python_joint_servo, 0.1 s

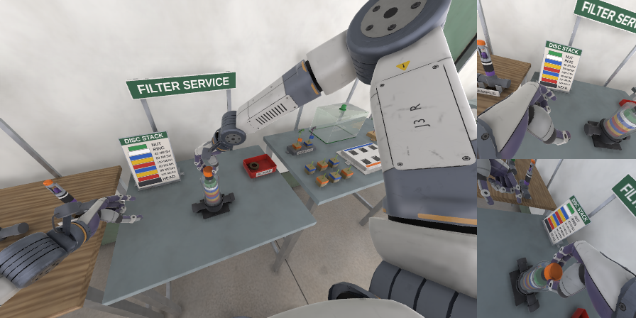R joints 131 20 -146 106 101 -15 34, 560 -65 235, -1 0 -100, 76 65 -1, 28, tips 14 24 124, 24 68 125, 5 67 125, -10 43 56, -22 42 51. L joints 25 69 -42 128 32 -38 104, 515 192 192, 26 -72 -64, -94 -33 -1, 49, tips 15 -3 124, 15 -90 126, 6 -43 74, -10 -40 66, -21 -39 60. Torso joints 729. Base. Camera 130 -28 649, 71 -26 -65, -34 -94 0
right.servo_j([2.291, 0.351, -2.554, 1.850, 1.768, -0.254, 0.593])
right.gripper.move(0.028)
right.move_thumb(0.014, 0.024, 0.124)
right.move_index(0.024, 0.068, 0.125)
right.move_middle(0.005, 0.067, 0.125)
right.move_ring(-0.010, 0.043, 0.056)
right.move_little(-0.022, 0.042, 0.051)
left.servo_j([0.443, 1.206, -0.737, 2.226, 0.557, -0.660, 1.807])
left.gripper.move(0.049)
left.move_thumb(0.015, -0.003, 0.124)
left.move_index(0.015, -0.090, 0.126)
left.move_middle(0.006, -0.043, 0.074)
left.move_ring(-0.010, -0.040, 0.066)
left.move_little(-0.021, -0.039, 0.060)
torso.move(0.729)
base.move(0.000, 0.000, 0.000)

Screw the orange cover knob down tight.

right.servo_j([2.309, 0.318, -2.549, 1.889, 1.436, -0.324, 1.086])
right.gripper.move(0.013)
right.move_thumb(0.019, 0.047, 0.118)
right.move_index(0.022, 0.057, 0.122)
right.move_middle(0.005, 0.059, 0.122)
right.move_ring(-0.011, 0.043, 0.055)
right.move_little(-0.021, 0.041, 0.051)
left.servo_j([0.441, 1.210, -0.736, 2.227, 0.557, -0.656, 1.808])
left.gripper.move(0.048)
left.move_thumb(0.015, -0.002, 0.124)
